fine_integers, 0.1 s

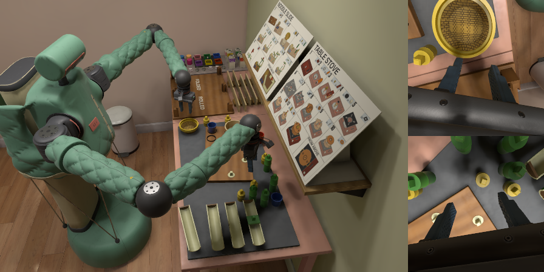R 888 -160 154, 11 -10 -99, -28 -96 6, 70. L 539 288 114, 1 0 -100, -94 34 -1, 44. Camera 769 -1113 1155, -7 75 -66, 100 6 -4
88782,-16033,15438,30241,-4252,1808,6971,53931,28826,11362,-18034,25676,-84,4387

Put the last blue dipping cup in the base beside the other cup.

90594,-21169,14790,30265,-4655,1810,6971,53915,28844,11367,-18033,25680,-81,4387
